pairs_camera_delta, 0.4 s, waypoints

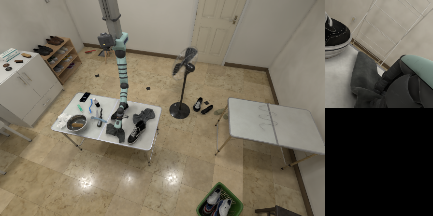R -475 261 1717, -5 75 66, -18 64 -75, 4, tips 15 36 125, 21 55 126, 5 56 125, -12 43 56, -28 40 51. Base. Camera 1563, 1 -60 -80

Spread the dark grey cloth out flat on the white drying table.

position x=-23 y=-9 z=+7 rotation rx=+0.1 ry=+0.0 rz=+0.0 grip=-4 thumb thumb_x=+4 thumb_y=+36 thumb_z=-19 index index_x=-2 index_y=-20 index_z=-9 middle middle_x=+0 middle_y=-16 middle_z=-9 ring ring_x=+0 ring_y=-2 ring_z=+2 little little_x=+0 little_y=+0 little_z=+0
